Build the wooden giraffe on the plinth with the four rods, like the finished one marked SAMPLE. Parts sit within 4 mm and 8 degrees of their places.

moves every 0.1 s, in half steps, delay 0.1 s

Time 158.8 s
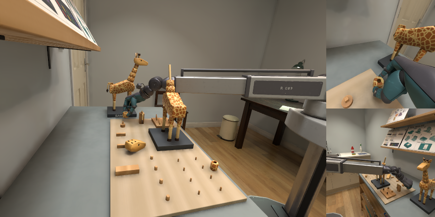C516 R458570465471591469428501569008t515527622i515567623m507533576r492529570l483531561e520523458

R559422489491504496500
R567418487488504495500
R567416487488504493500
R567414487486506493500
R564414486486506493500
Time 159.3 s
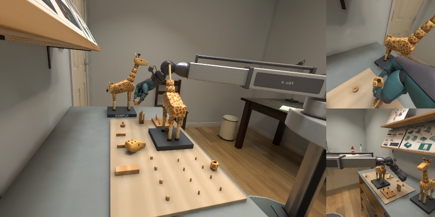C516 R474549461473589462431509572008t515527622i515567623m507533576r492529570l483531561e534504457

R564414486486506493500
R563412486484506494500
R563410486484506494500
R561410487486506493500
R560410485486506493500
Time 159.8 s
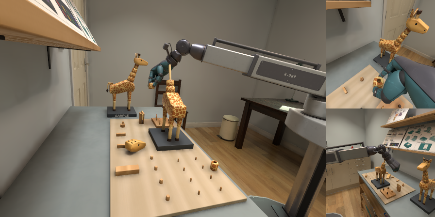C516 R491525457475584453437522574008t515527622i515567623m507533576r492529570l483531561e549483456

R558412485486504495500
R552416485488504495500
R546422486491504496500
R534440487493502498500
R523460492495500497500
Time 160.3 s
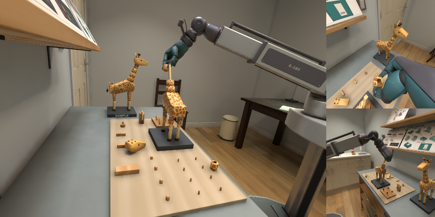C516 R506502452475580445442533574008t515527622i515567623m507533576r492529570l483531561e561463454

R509480496
R502494500
hold
hold
hold
R495494487
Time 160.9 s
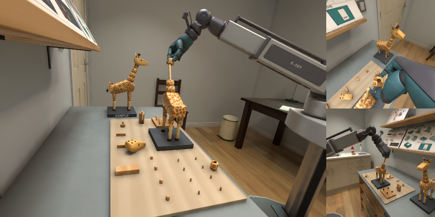C516 R510497451476579444442535574008t515527622i515567623m507533576r492529570l483531561e564459454

R491490471501502498500
R490492469
R492498477
R496504484
R498510492
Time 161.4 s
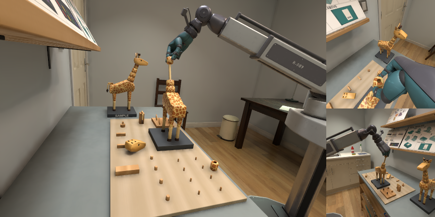C516 R508495445476580445443535575008t515527622i515567623m507533576r492529570l483531561e562457449

R500512498
R500510498
R500506498
hold
hold
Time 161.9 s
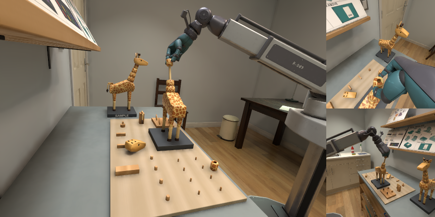C516 R508498444476580445443535575008t515527622i515567623m507533576r492529570l483531561e562459447

hold
R501520496
R505540486
R507554480
R507558478502500500500
R504550483
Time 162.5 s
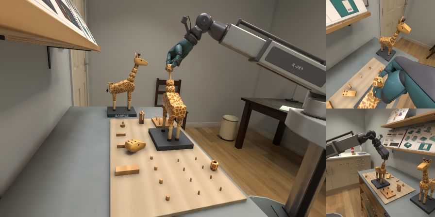C516 R509503441476580445443535574008t515527622i515567623m507533576r492529570l483531561e563465445

R504534491t501505499i501495499r500500498
R501518496t500502500i500498500r500500499
Rt500499500i500501500r500500501
Rr499500500
Rt500499500i500501500r500500499
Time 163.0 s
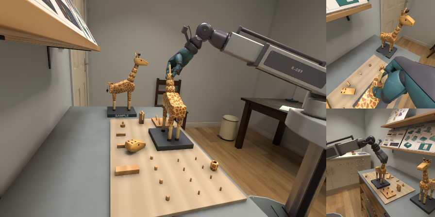C516 R510513438476580445443534575010t515526622i515568623m507533576r492529570l483531561e564472442

Rt500499500i500501500r500500499
Rt500497500i500503500
Rt500495500i500505500m500501503r500500502l500500502
Rt500496500m500502505r500501503l499501504
Rm500502505r500500504l499501505
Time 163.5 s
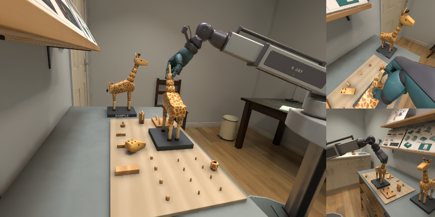C516 R510513438476580445443534575015t515523622i515571623m507533577r492529571l483531562e564472442

Rm500502504r500501503
Rm500501503r500501503
Rm500501503r500501503l500501502
Rl500501504
Rm500501502
Rm500500502
hold
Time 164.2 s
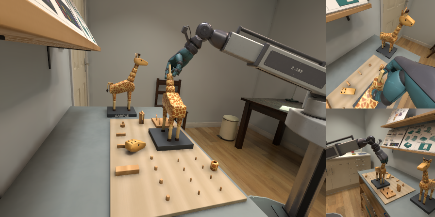C516 R510513438476580445443534575020t515521622i515574623m507536584r492531577l482532569e564472442

R503500503m499500502
R514496515
R525494525t500502500i500498500m500500501
R533496523t500505499i500495500m500500499
R534504512502502500500t500502500i500498500m501500500
R535518493506502499500m500500501
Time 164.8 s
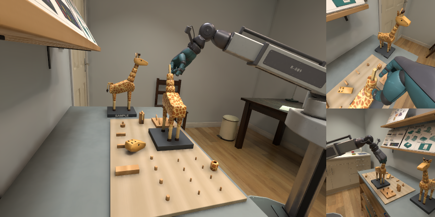C516 R514512441476580445443534575018t515521622i515573623m506536587r492531578l482533570e569472445

R536532472510500498500m500500501
R540546453511502495500
R543556440513504495500
R540560430517504496500
R539560426519502495500
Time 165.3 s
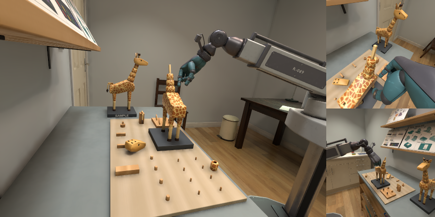C516 R526522433477585453446529579016t515523622i515571623m506536587r492531578l482533570e579479434

R537560425519504493500
R535560425519504493500
R532560424519504493500
R532560424519504493500
R532558422519506495500
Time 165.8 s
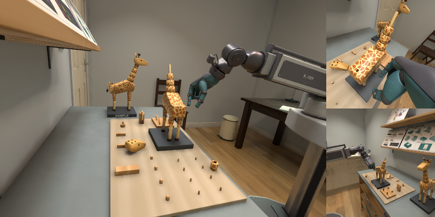C516 R536538413480593471450516585016t515523622i515571623m506536587r492531578l482533570e588492409

R532558422517506496500
R530560422515504494500
R530560424515504494500
R530560424513504495500
R531560426509504496500
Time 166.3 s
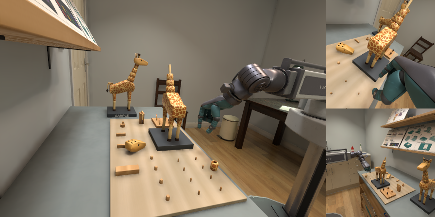C516 R545555392483598488454503589016t515523622i515571623m506536587r492531578l482533570e592506385

R528556433505502497500
R525550442
R516540459
R510528475
R503514489
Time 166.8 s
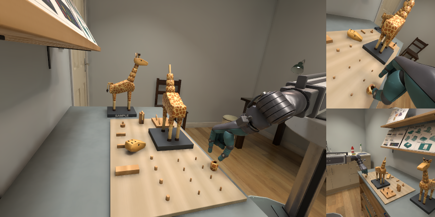C516 R552569375484598494456498590016t515523622i515571623m506536587r492531578l482533570e597518368

hold
hold
hold
hold
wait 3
R497512503
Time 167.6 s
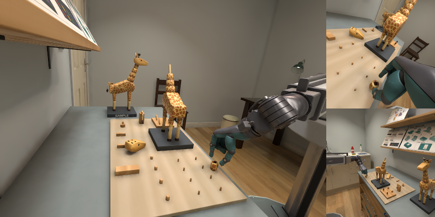C516 R552571373484599493456499590016t515523622i515571623m506536587r492531578l482533570e597519367

R496524501
R496526499
R498520500
R499512502
hold
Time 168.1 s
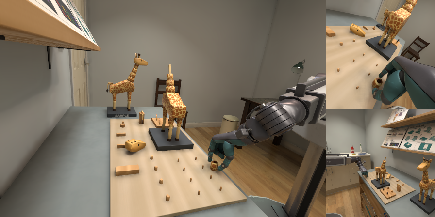C516 R552576373484599493456499590016t515523622i515571623m506536587r492531578l482533570e596523367

hold
Rt500503500i499498500
R498500500t500506500i500494500
Rt500509500
Rt500505500i501494500
Rt500505499i501495499
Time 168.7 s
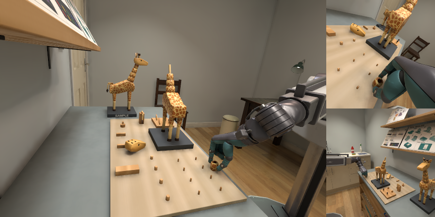C516 R552576373484599493456499590009t515528622i515567623m506536587r492531578l482533570e596524367

Rm500500499
Rt501506498i501494499m500498496r500499496l501499497
hold
Rm500498496r500499496l501499496
Rm500498496r500499496l501499496
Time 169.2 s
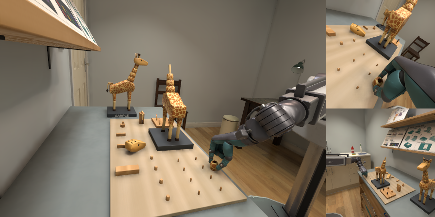C516 R552576373484599493456499590006t515530622i516566623m506535585r492530576l482532568e596524367

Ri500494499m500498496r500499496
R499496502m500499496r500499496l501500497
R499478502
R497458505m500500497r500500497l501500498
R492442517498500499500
